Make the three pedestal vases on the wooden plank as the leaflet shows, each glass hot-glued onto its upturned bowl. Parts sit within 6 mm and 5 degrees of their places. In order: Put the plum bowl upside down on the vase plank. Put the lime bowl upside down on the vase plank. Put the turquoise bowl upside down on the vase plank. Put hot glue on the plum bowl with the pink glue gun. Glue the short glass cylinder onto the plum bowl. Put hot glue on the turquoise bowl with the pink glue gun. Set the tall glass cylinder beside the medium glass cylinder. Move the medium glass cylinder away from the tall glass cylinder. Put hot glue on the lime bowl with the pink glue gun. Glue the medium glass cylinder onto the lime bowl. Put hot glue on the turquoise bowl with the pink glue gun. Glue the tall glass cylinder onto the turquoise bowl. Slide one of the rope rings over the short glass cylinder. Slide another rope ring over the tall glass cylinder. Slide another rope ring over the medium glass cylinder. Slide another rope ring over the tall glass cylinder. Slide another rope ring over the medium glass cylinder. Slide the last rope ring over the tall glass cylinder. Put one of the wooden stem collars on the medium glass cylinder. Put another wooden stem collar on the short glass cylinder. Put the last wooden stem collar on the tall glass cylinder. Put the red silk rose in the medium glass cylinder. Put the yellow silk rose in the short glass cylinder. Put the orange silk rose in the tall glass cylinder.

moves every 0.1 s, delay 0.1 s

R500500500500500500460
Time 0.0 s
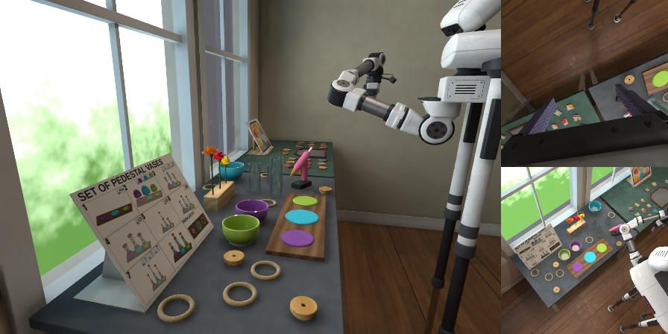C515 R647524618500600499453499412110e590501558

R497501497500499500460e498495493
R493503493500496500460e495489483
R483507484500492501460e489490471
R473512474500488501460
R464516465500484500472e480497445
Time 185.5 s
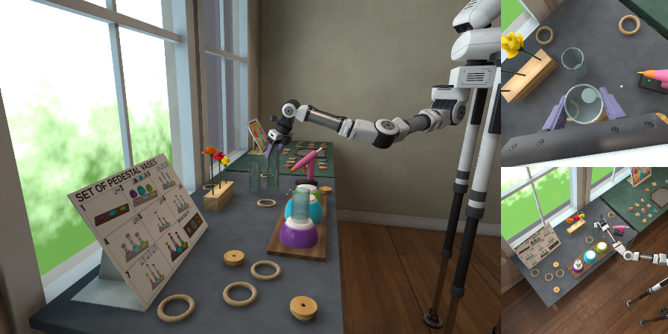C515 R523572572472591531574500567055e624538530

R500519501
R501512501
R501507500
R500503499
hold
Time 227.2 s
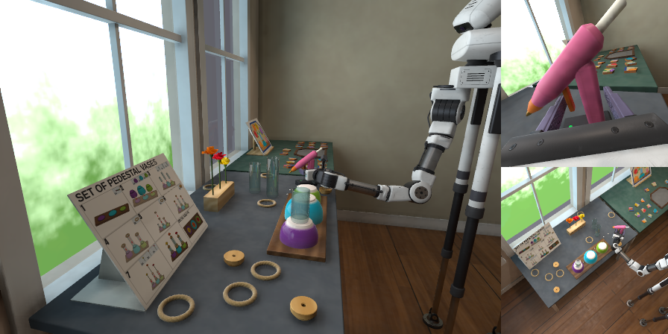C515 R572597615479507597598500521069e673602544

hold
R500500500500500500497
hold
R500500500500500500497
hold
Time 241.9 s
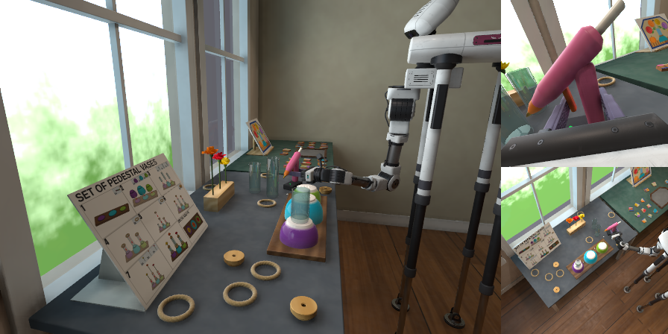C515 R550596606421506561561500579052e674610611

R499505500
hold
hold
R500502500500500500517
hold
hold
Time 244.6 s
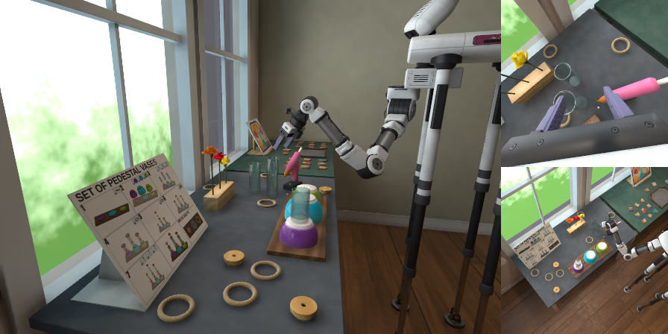C515 R530563582460586532569505573069e619571548

R456513507482503480500
R462513506485503483500
R469510505488503487500
R477507504491502490500
R487505502495501495500
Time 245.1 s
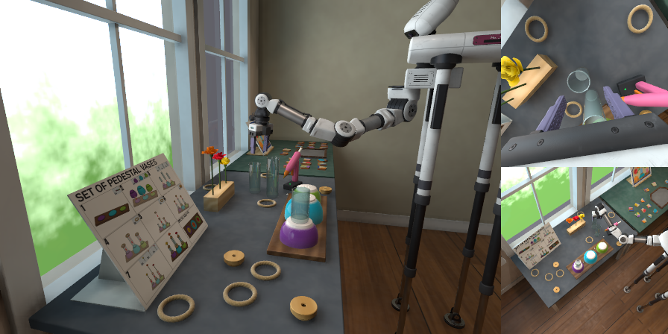C515 R508568585495600505573501568069e593540564

hold
hold
hold
hold
hold
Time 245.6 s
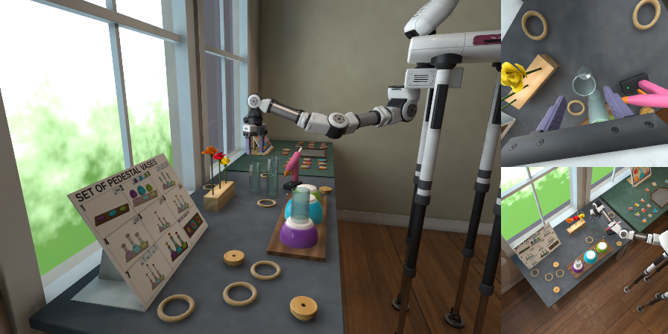C515 R504570585500600500574500567069e590535569

hold
hold
R500504500500500500516
R500508500
R500516500
R500523500
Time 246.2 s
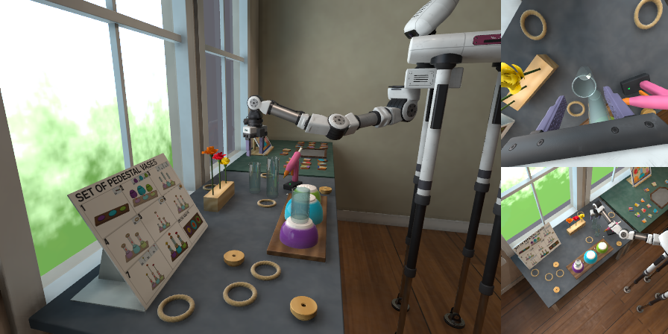C515 R504572585499600500574500567075e590536569

R499530500
R499532500e502512499
R499531500
R500526499500500500500
R500519500
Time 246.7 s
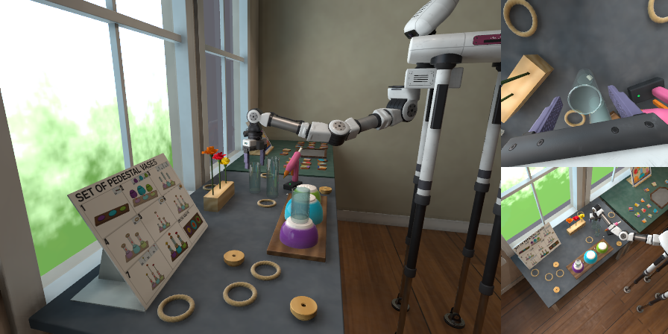C515 R504587585500600500574500567085e592543569

R500512500
hold
R500501500
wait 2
R500500500500500500460
R500500500500500500460
R500500500500500500460
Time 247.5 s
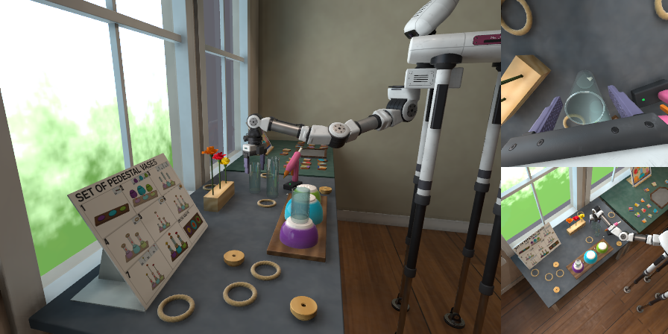C515 R504591585500600500574500567085e592545570

hold
R500500500500500500460
R500500500500500500460
R500500500500500500490
R500500500500500500490
R500497500500500500490
R500490500
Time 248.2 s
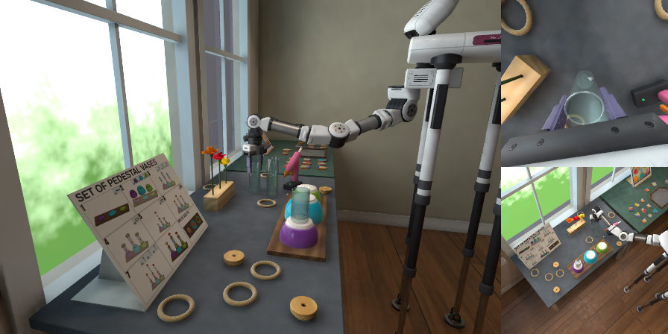C515 R504591585500600500574500567055e592545570

R500474500
R501455499
R503434498
R505418497e493458497
R510412493e496450491
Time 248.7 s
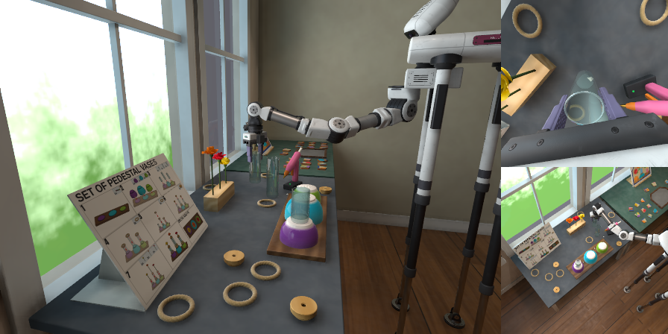C515 R505574584500600500574500567055e591538569

R518417485e504447477
R531431474e520450455
R547449460e536459435
R560471450e552471424
R567489444500500499500e568472423
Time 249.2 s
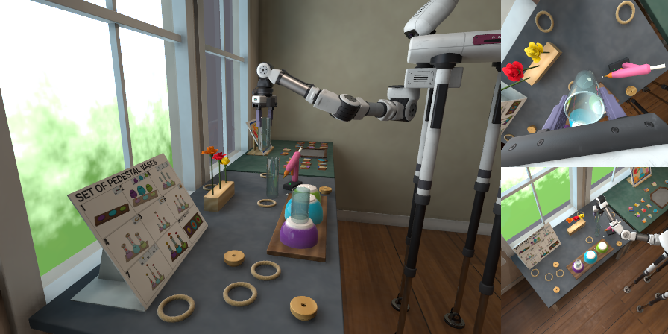C515 R517536574499600500574501567055e597513552

R566510445e576468432
R561533450e577472446
R550551460e563491461
R537560470e545515472
R524554480e527525482
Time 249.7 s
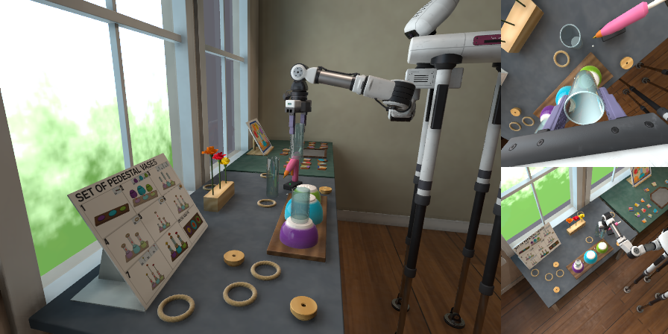C515 R548545549499600500574501567055e633502521

R514539488e518520489
R508521494
R504508497
hold
hold
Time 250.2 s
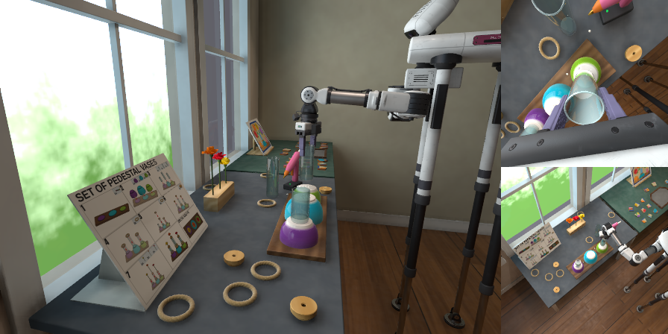C515 R556562543500600500574500567055e642510515

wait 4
R500502500
R501506501
R502511501
R502514501
R502515500
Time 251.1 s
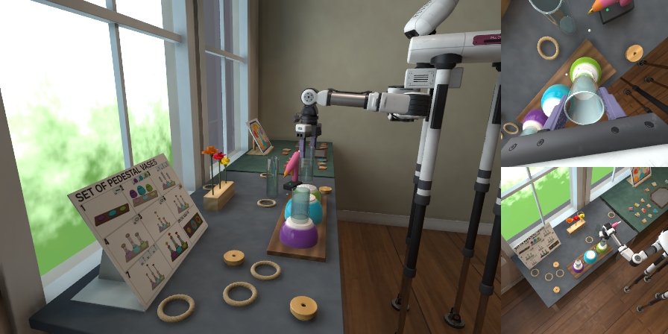C515 R556565543500600500574500567055e642511515

R501513500
R501510500
R500507500
R500504500
hold
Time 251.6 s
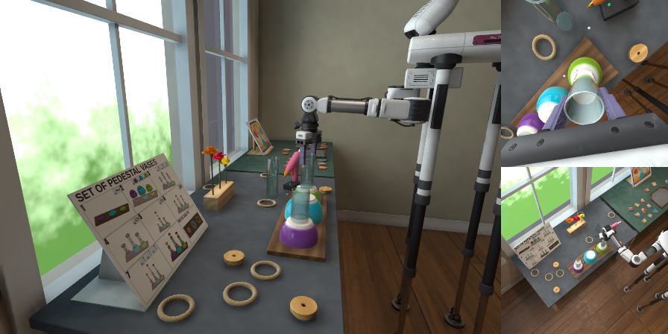C515 R557571543500600501574500567055e643515514

R500503500
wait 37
R500502500
hold
R500500500
R500498500
R500496501
R500495501
R500494501
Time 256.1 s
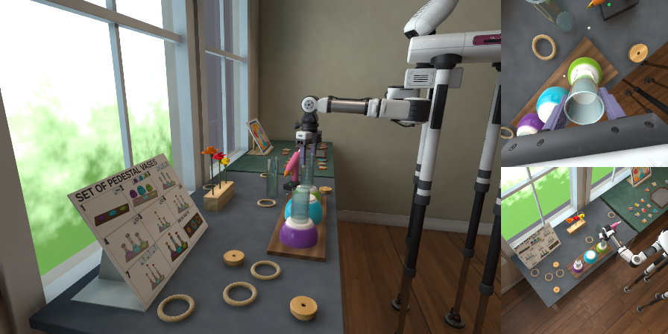C515 R557571544500600501574500567055e643515514

R501496501
R501497502
hold
hold
hold
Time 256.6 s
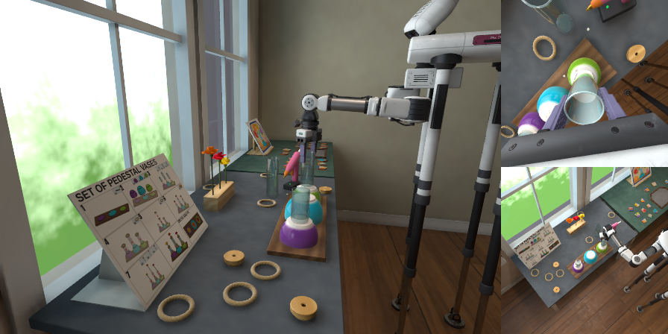C515 R557569544500600500574500567055e643514514

hold
R500496500499500500507e499493501
R500491501
R499483505500501500500
R497476511501503500500
R493469522500507500500
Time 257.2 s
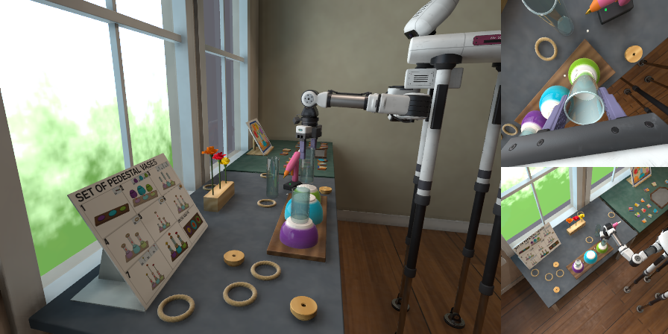C515 R557564545500600500575500567055e643512515

R489466533500510500500
R485469545500512500500e471481517
R482476553500514500500e464485522
R479485558500515500500e462490525
R477493560500516500500e458495530
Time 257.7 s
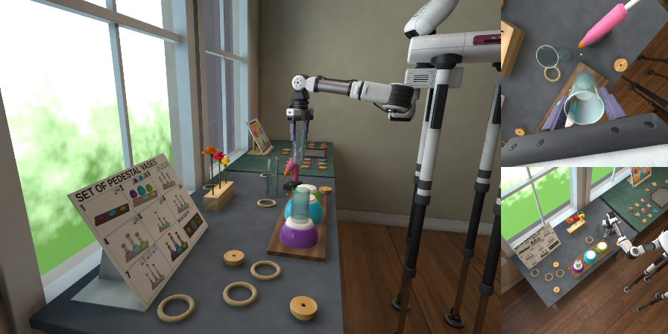C515 R549550566500600500587500550055e630504522

R474495560500516500500e458496534
R473496559500515501500e459498537
R473501554500515501500e463501537
R474509547500515500500e467506536
R477525538501514500500e474514529
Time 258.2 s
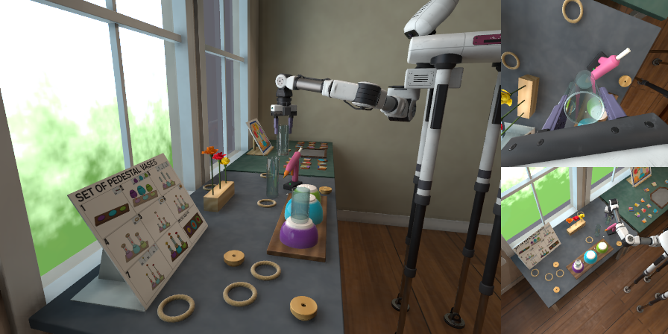C515 R536549596500600500597500524055e608502539

R480541530501513500500e479522523
R483553523500511501500e483528518
R486557519500508501500e487528515
R489556515e490528513
R492550510500501500500e493526510
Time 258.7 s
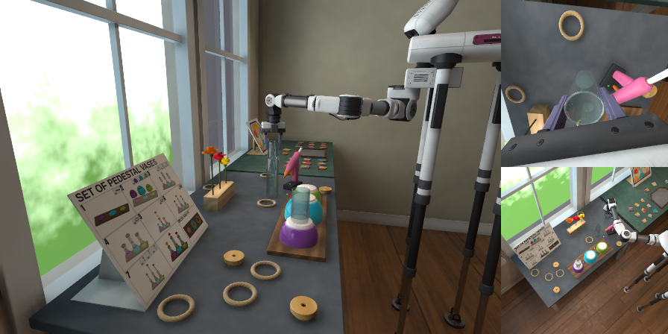C515 R526573610500600500600500504055e597513552

R496540505e496519506
R499530501
R500520500
R499512500
R500507499
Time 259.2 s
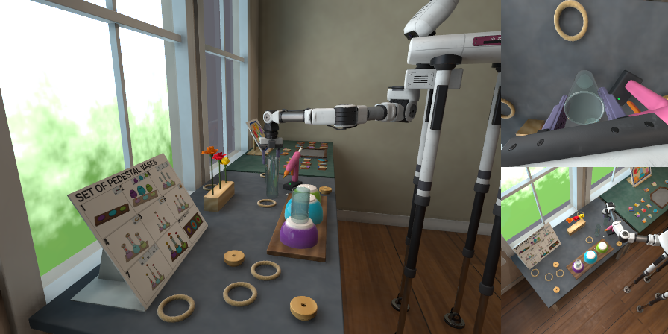C515 R525590613500600500600500504055e595523555

R500504499
hold
hold
R500501500500500500529
hold
hold
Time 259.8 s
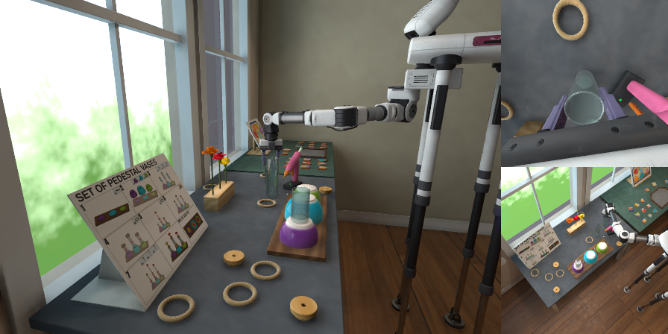C515 R525591612500600500600500504055e595524555

hold
hold
hold
R500499500
R500493500
R500484500
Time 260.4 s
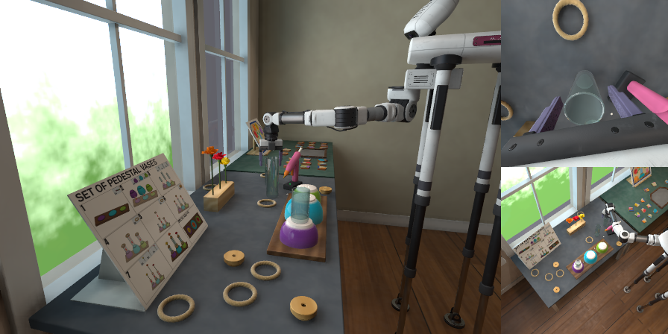C515 R525592612500600500600500504084e595524555

R501469500
R501455500e501476499
R500448500e501472500
R500450501e501472502
R500462501
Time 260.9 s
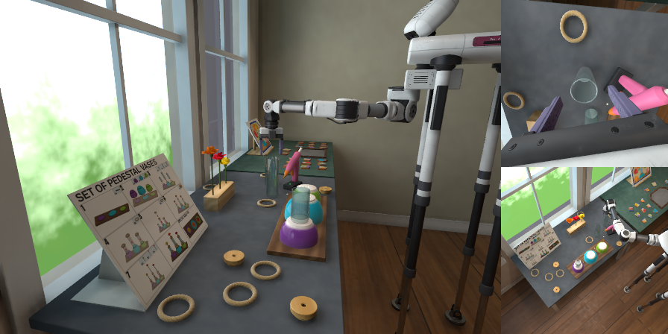C515 R525574612500600500600500504084e595516555

R501478500
R500489500
hold
hold
hold
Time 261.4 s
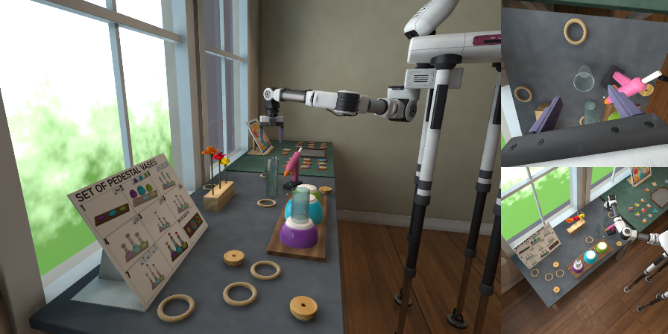C515 R525563612500600500600500504084e595510556

hold
B499500500
B491498500
B477495500
B462492500
B450490500
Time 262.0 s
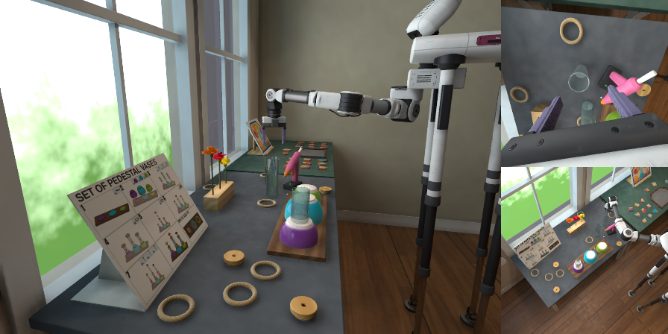C515 R530563611501600500600499504084e599510555

B444488499
B443488499
B448489500
B458491500
B473494500
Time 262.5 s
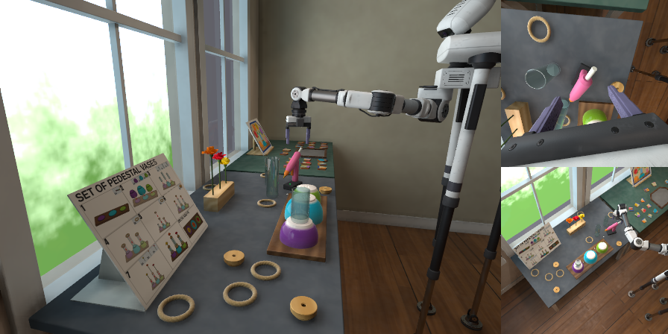C515 R559562604500600500600500504084e626510548

B489497500
hold
hold
hold
hold
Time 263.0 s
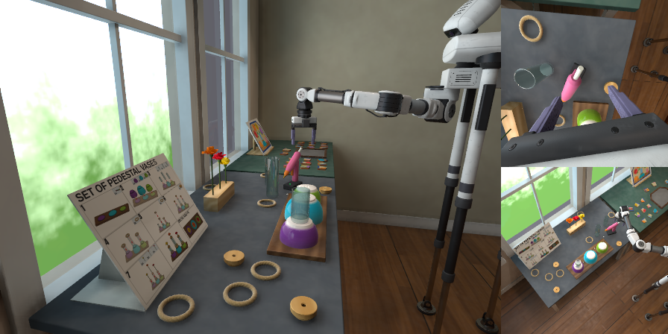C515 R563563603500600500600500504084e633510546

hold
hold
R499500494
R499500486
R498501473502497501500
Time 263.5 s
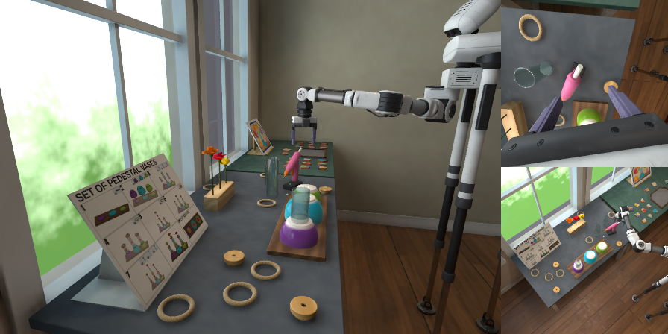C515 R563563601500600500600500504084e633510546

R496501463504495502500
R495501452507492503500e520506468
R494501447510490504500e526507464
R493502444512487504500
R493502445513486504500
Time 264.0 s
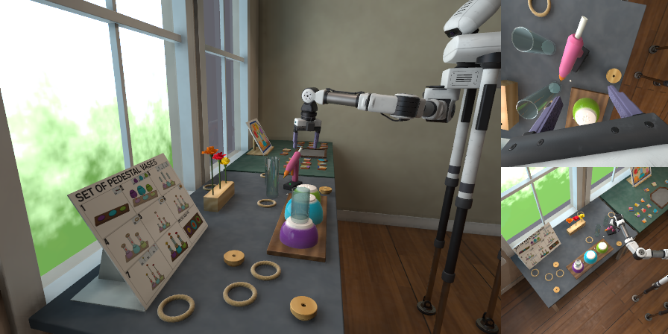C515 R561563579494599512598504517084e642513532

R493503445514486504500
R493503445514487504500e525517476
R494503450513488503500e518513483
R495503458511490502500e512512489
R496503470508493501500e508510494
